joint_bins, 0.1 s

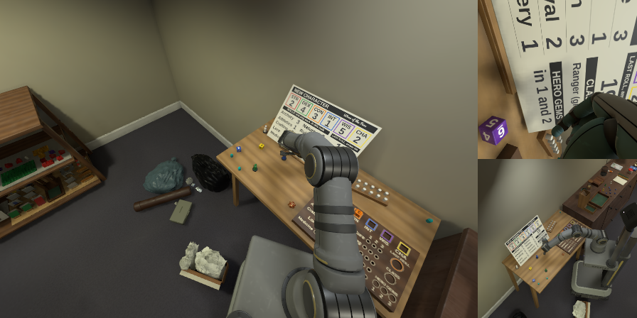R joints -15 55 4 78 -61 74 72, 531 -13 836, -43 -56 -71, 80 -60 0, 20, tips 13 17 104, 13 62 105, 5 36 62. Torso joints 519. Base. Camera 11 182 1483, 58 19 -80, 31 -95 0

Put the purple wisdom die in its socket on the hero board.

127 137 128 120 129 129 130 62 128 128 128 128 128 128 128 128 128 128 128 128 128
